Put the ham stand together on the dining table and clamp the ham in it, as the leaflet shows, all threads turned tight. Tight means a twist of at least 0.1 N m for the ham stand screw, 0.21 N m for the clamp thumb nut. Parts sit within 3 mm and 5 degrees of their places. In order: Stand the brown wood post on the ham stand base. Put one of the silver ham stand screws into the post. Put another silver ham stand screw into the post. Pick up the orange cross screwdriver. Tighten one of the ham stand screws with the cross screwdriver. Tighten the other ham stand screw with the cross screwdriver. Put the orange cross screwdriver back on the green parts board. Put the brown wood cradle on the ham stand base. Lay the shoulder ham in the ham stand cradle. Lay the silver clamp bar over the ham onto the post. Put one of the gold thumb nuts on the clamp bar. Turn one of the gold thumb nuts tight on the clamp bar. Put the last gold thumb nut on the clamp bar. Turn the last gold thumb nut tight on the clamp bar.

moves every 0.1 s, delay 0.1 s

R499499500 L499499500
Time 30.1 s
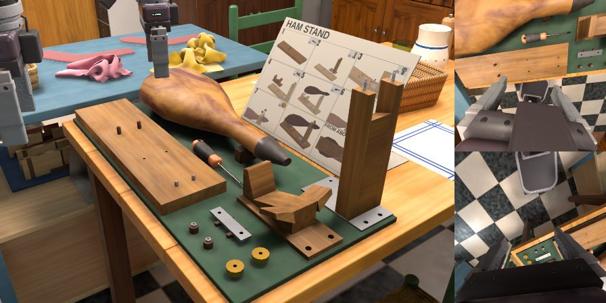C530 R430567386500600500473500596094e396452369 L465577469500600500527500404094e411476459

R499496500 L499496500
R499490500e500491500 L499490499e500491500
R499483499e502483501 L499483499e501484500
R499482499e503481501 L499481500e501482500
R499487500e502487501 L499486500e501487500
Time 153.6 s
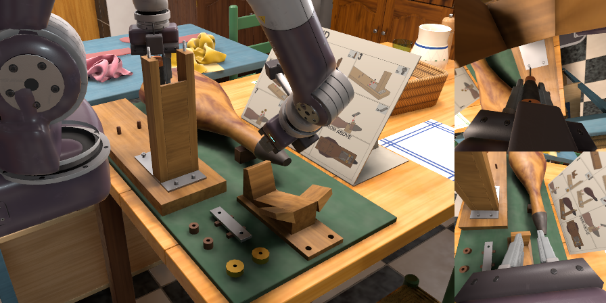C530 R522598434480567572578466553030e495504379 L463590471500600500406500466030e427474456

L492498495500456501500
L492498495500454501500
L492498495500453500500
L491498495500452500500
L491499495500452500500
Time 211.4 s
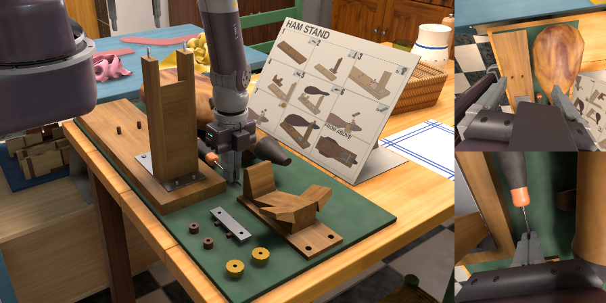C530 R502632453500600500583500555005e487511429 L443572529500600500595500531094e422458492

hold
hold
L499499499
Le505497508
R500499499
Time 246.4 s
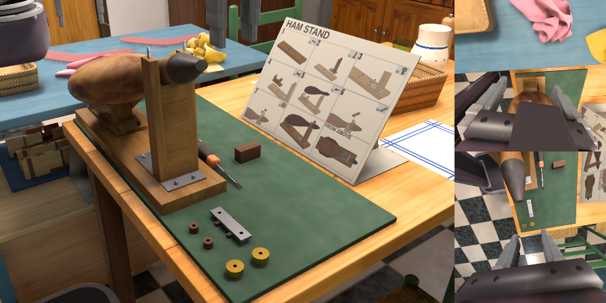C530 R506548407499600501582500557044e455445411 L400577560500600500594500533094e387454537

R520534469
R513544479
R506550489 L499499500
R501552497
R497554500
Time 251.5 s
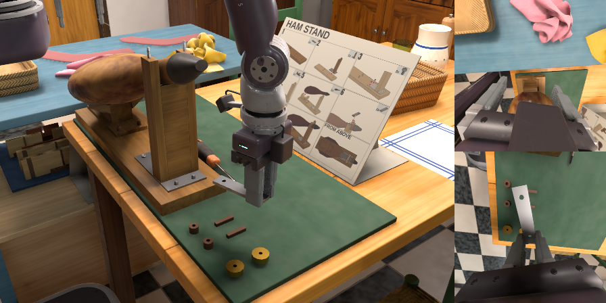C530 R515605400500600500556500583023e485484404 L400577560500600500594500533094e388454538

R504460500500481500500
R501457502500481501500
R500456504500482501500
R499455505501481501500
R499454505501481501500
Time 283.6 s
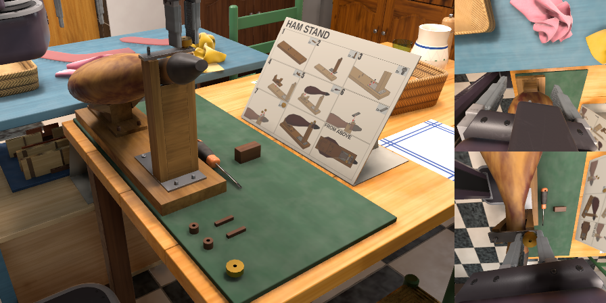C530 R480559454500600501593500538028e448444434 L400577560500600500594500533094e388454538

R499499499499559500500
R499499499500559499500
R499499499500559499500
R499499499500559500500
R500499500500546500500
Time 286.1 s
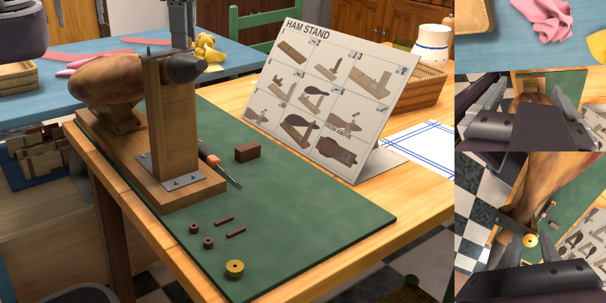C530 R480559454500600500500500600038e448444434 L400577560500600500594500533094e388454538

R499499499500441501500
R499499499500441500500
R500499499500442500500
R500500499500441500500
R499500499500441500500
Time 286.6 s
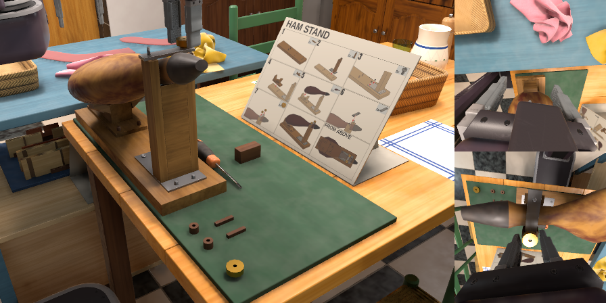C530 R480559454500600500410500544038e448444434 L400577560500600500594500533094e388454538

R499499498500441500500
R499499498500441500500
R499499499500441500500
R500499500500441501500
R500499499500441501500
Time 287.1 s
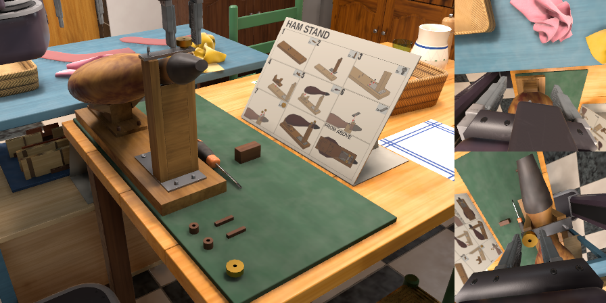C530 R480559454500600499429499430038e448444434 L400577560500600500594500533094e388454538

R499500499501441500500
R499499499501441500500
R499499499500441500500
R500499499500445500500
R500499499501466500500
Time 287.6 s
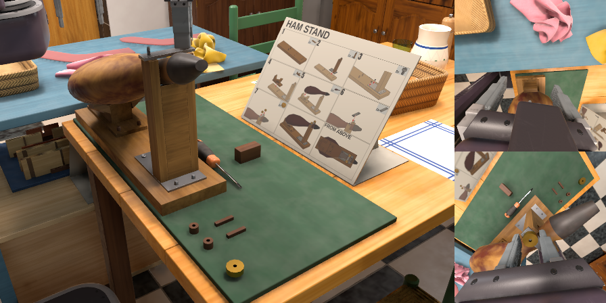C530 R480559454500600500525500403038e448444434 L400577560500600500594500533094e388454538

R500499499501488500462
hold
hold
hold
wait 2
R499500499500504500500
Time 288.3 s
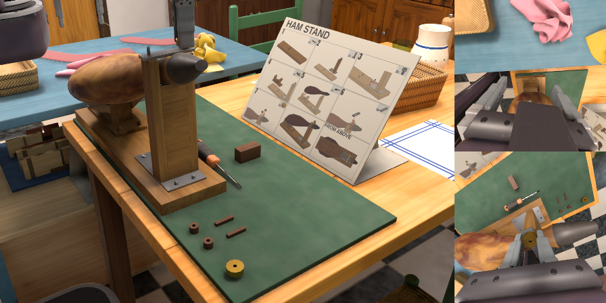C530 R480559454500600500529500404029e448444434 L400577560500600500594500533094e388454538

R499500499500525500500
R499500499500547500500
R499500499500557500500
R499500499499559500500
R499500499499559500500
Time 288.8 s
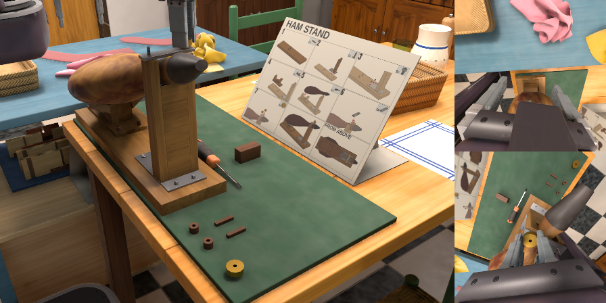C530 R480559454500600500451500413029e448444434 L400577560500600500594500533094e388454538

R499499499499559500500
R499499499499560500500
R499499500499560500500
R499499500500559500500
R499499500500559500500
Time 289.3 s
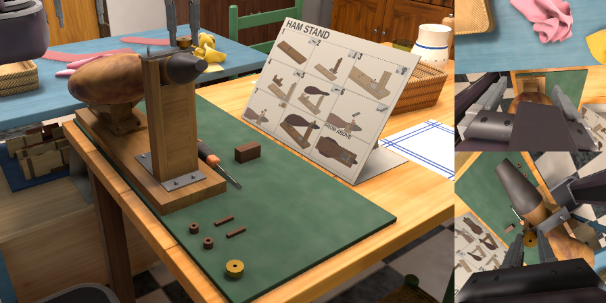C530 R480559454500600500400500506029e448444434 L400577560500600500594500533094e388454538

R499499500500559500500
R499499500500559500500
R500499500500559499500
R500499500500560499500
R500499499500559499500
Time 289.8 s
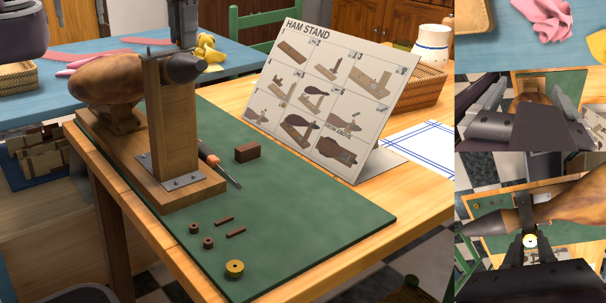C530 R480559454499600500472500596029e448444434 L400577560500600500594500533094e388454538

R500499499500559499500
R500499499499559500500
R500499499499559500500
R500499499499560499500
R500499499499559499500
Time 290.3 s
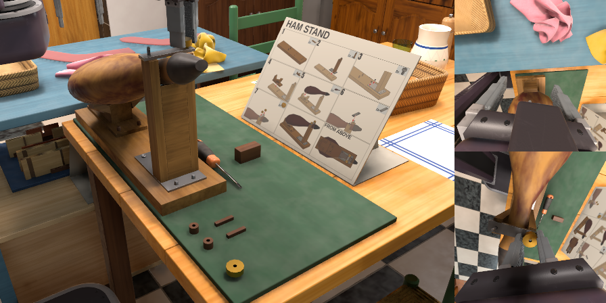C530 R480559454500600500574500567029e448444434 L400577560500600500594500533094e388454538

R500499499500559500500
R500499499500560500500
R500499499500559500500
R499499499500559500500
R499499499500559499500
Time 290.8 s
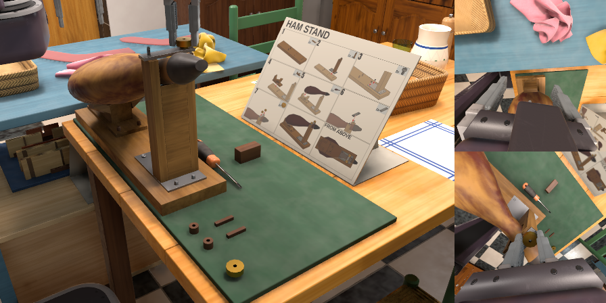C530 R480559454500600501593500462029e448444434 L400577560500600500594500533094e388454538

R499499499499555500500
R499499499499534500500
R499499499500512499500
hold
hold
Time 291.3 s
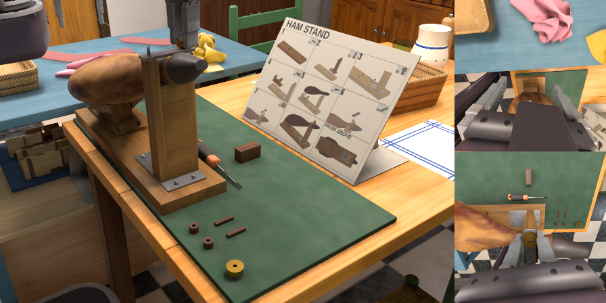C530 R480559454500600501569500428029e448444434 L400577560500600500594500533094e388454538

R499499499500500500510
R499499499500500500509
hold
hold
R500499499500496500500
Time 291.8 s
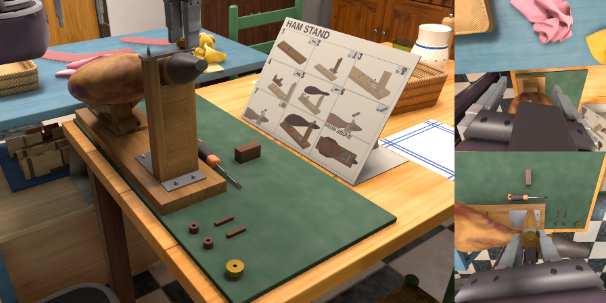C530 R480559454500600501569500428038e448444434 L400577560500600500594500533094e388454538

R500499499500475500500
R499499499500453500500
R499499499500443500500
R499499499500441500500
R499500499500441500500
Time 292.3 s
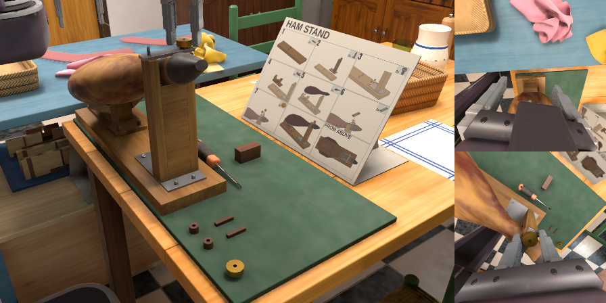C530 R480559454500600500600500501038e448444434 L400577560500600500594500533094e388454538

R499500499500441501500
R499499499500441501500
R499499499501441500500
R499499499501441500500
R499499498500440501500
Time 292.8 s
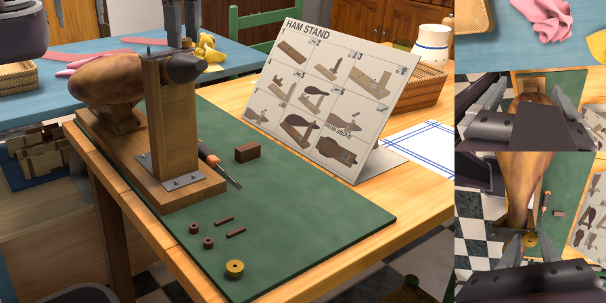C530 R480559454500600500533500594038e448444434 L400577560500600500594500533094e388454538

R500499499500441501500
R500500499500441500500
R499500499500441500500
R499499499500441500500
R499499499500441500500
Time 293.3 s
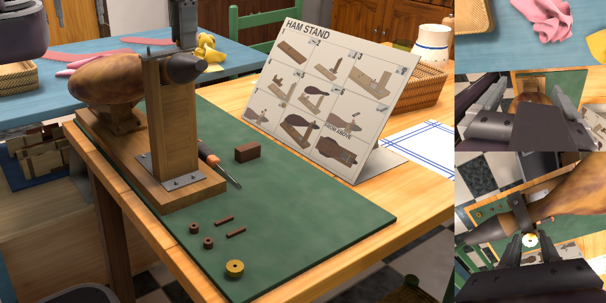C530 R480559454500600500438500578038e448444434 L400577560500600500594500533094e388454538

R499499499500441500500
R499500499500441501500
R500500499500440501500
R500499499501441500500
R499499499501441500500
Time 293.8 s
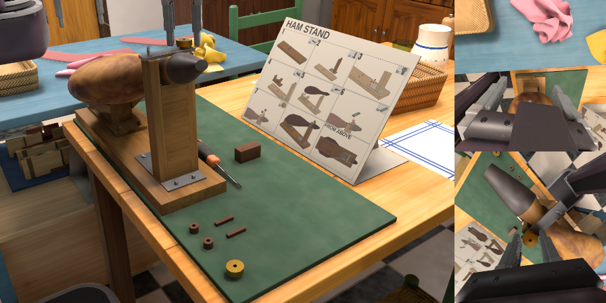C530 R480559454500600500405500468038e448444434 L400577560500600500594500533094e388454538

R499499498500441500500
R499499499500441500500
R500499499500441500500
R500499499501441500500
R499499499501441500500
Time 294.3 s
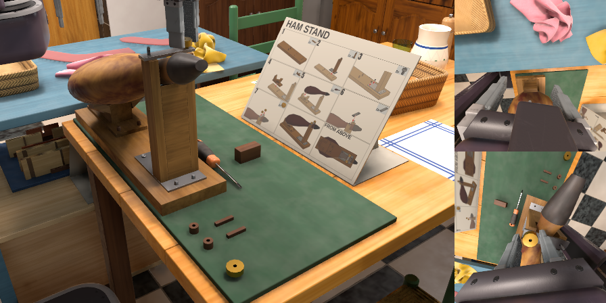C530 R480559454500600500477500403038e448444434 L400577560500600500594500533094e388454538

R499499499500445500500
R499500499500465500500
R500500499501487500462
hold
R500499499500501500500
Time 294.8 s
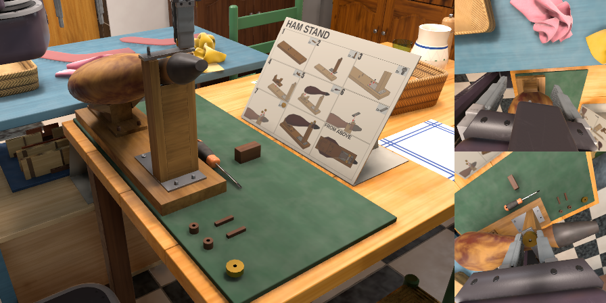C530 R480559454500600500530500405028e448444434 L400577560500600500594500533094e388454538

hold
hold
hold
R499499499500525499500
R499499499500550499500
R499499499500558500500
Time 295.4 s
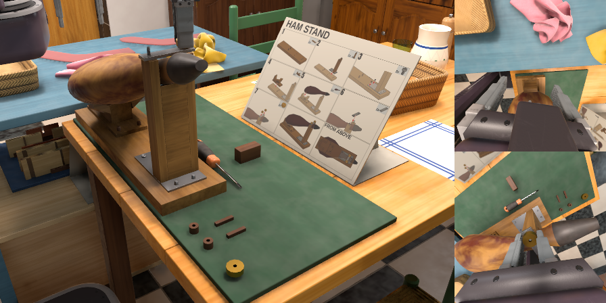C530 R480559454501600500504500400028e448444434 L400577560500600500594500533094e388454538

R499499499500559500500
R499499499500559500500
R499499499500559500500
R499499499500559500500
R499499499500559500500
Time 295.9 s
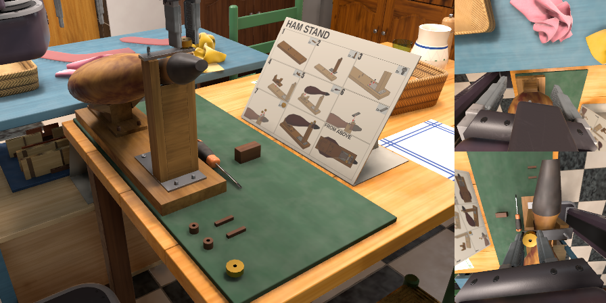C530 R480559454500600500412500453028e448444434 L400577560500600500594500533094e388454538

R499499499500559500500
R499499499499559500500
R499499499499559500500
R499499499500560500500
R499499499500559499500
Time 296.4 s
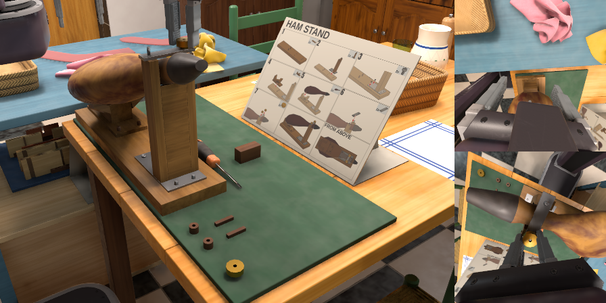C530 R480559454500600499418500558028e448444434 L400577560500600500594500533094e388454538

R499499499500559499500
R499499499500559500500
R499498499500559500500
R499498499500559500500
R499498499500559500500
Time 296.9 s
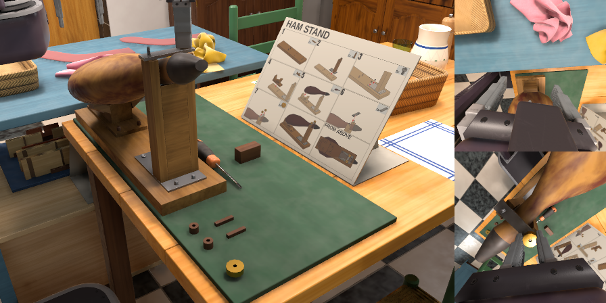C530 R480559454500600500517500599027e448444434 L400577560500600500594500533094e388454538

R499498499500559500500
R499498499500560500500
R499498499500559500500
R499498499499559500500
R499498499499560500500
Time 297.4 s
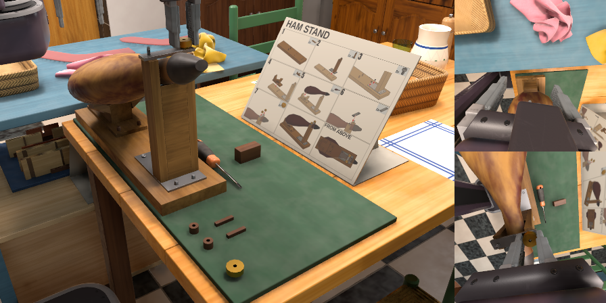C530 R480559454500600501596500529027e448444434 L400577560500600500594500533094e388454538

R499498499500561499500
R499498499500562499500
R499499499500557500500
R500499499500536500500
R500499499500513500500
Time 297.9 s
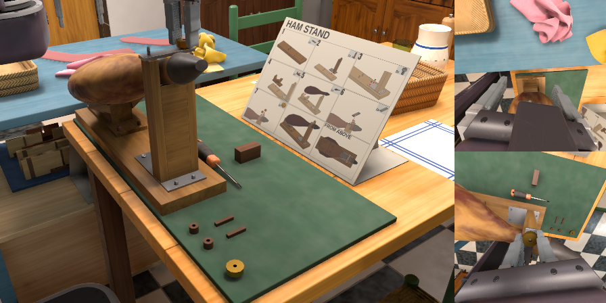C530 R480559454500600500573500432028e448444434 L400577560500600500594500533094e388454538

hold
hold
R500499499500501500519
hold
R499499499
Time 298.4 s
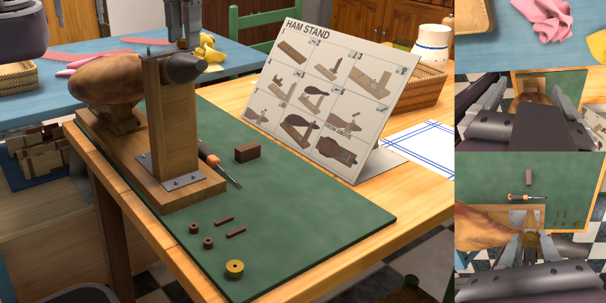C530 R480559454500600500570500429046e448444434 L400577560500600500594500533094e388454538

hold
R499497499
R499487499
R499477497500499500500
R501476490500493500500
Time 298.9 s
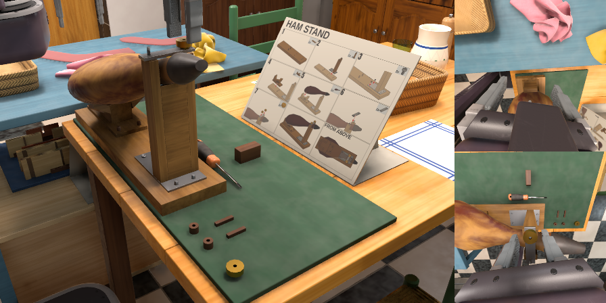C530 R480552453500600501571500430046e444441432 L400577560500600500594500533094e388454538

R503480480500485500500
R506488469500475500500
R508496460500467500500
R508500455499464500500
R508500454499463500500
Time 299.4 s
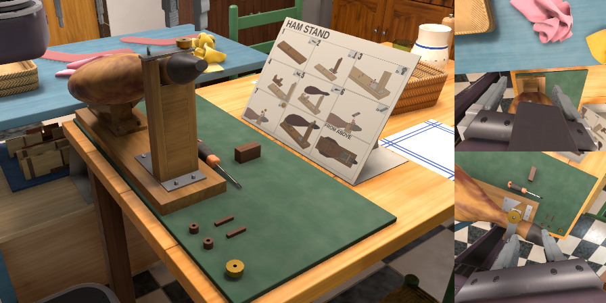C530 R484548435500600501597500476046e442438423 L400577560500600500594500533094e388454538

R508500454499462500500
R508500453499462500500
R508500453499462500500
R508501455499463500500
R508507459499462500500
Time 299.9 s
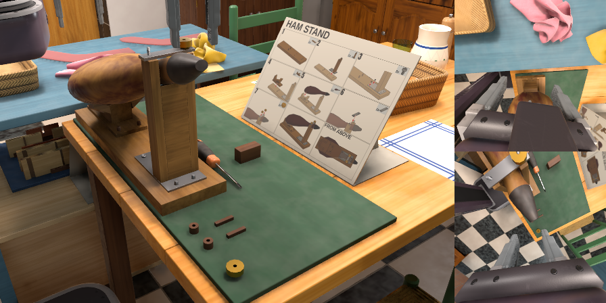C530 R490549411500600501589500545046e445438414 L400577560500600500594500533094e388454538

R508514465499463500500
R508526473499463500500
R508537481499462499500
R508543486499462499500
R508544487499462500500
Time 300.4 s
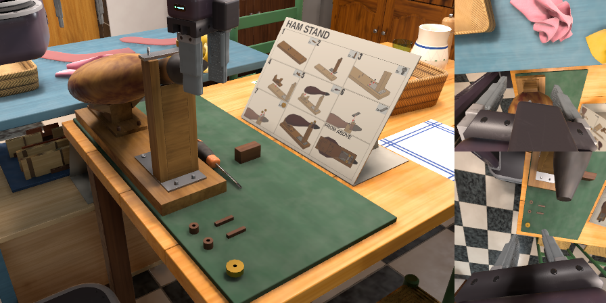C530 R494564400499600501546500589046e458448406 L400577560500600500594500533094e388454538

R508544487500462500500
R507544487500463499500
R507545487500463498500
R508544488500462499500
R507544488499462499500
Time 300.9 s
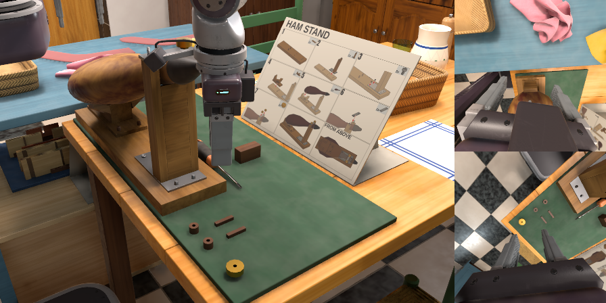C530 R499588393499600501477499597046e474467399 L400577560500600500594500533094e388454538

R507543488499464499500
R506540489500467499500
R505536490500471499500
R505535492500479499500
R504535494500487499500
